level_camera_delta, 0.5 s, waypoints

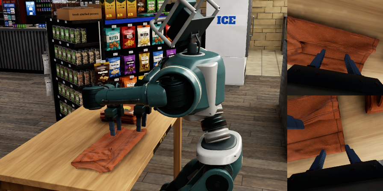R -27 643 1584, -7 100 1, 35 2 94, 60. L -147 635 1523, 4 100 -1, 36 -1 93, 60. Base. Camera 688, -1 29 96, 100 2 0

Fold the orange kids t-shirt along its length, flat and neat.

R497500495499500497500 L501507601501500501500 B500500500
